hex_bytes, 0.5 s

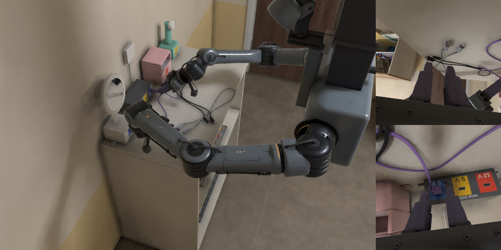R -127 1274 1436, -70 68 22, -31 0 -95, 27. L -71 1239 1153, 52 67 54, -72 0 69, 22. Base. Camera 1345, -1 73 69, 100 1 0

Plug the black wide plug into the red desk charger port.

95F95460C50B7E7549B7380C7A77B4800800800C37800800800
